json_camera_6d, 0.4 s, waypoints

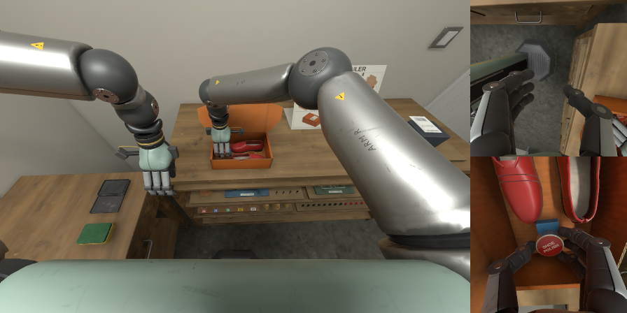R -56 -33 719, 1 60 80, 2 80 -60, 44, tips 0 -30 145, 23 23 145, 0 32 147, -23 21 145. L -199 76 472, 0 75 66, 0 -66 75, 47, tips 0 33 145, 23 -32 147, 0 -32 147, -23 -32 147. Base. Head 0 53. Camera 595, 0 -60 -80
{"right": {"position": [-0.056, -0.033, 0.719], "rotation": [1.000, -0.025, 0.005, 0.023, 0.800, -0.600], "gripper": 0.044, "thumb": [0.000, -0.030, 0.145], "index": [0.023, 0.023, 0.145], "middle": [0.000, 0.032, 0.147], "ring": [-0.023, 0.021, 0.145]}, "left": {"position": [-0.199, 0.076, 0.472], "rotation": [-1.000, -0.003, -0.002, 0.000, -0.656, 0.755], "gripper": 0.047, "thumb": [0.000, 0.033, 0.145], "index": [0.023, -0.032, 0.147], "middle": [0.000, -0.032, 0.147], "ring": [-0.023, -0.032, 0.147]}, "base": [0.000, 0.000, 0.000], "head": [0.001, 0.921]}

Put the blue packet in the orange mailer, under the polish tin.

{"right": {"position": [-0.056, -0.033, 0.719], "rotation": [1.000, -0.025, 0.006, 0.023, 0.800, -0.600], "gripper": 0.062, "thumb": [0.000, -0.040, 0.145], "index": [0.023, 0.036, 0.146], "middle": [0.000, 0.042, 0.147], "ring": [-0.023, 0.036, 0.146]}, "left": {"position": [-0.199, 0.076, 0.472], "rotation": [-1.000, -0.003, -0.003, 0.000, -0.655, 0.755], "gripper": 0.047, "thumb": [0.000, 0.033, 0.145], "index": [0.023, -0.032, 0.147], "middle": [0.000, -0.031, 0.147], "ring": [-0.023, -0.032, 0.147]}, "base": [0.000, 0.000, 0.000], "head": [0.001, 0.921]}
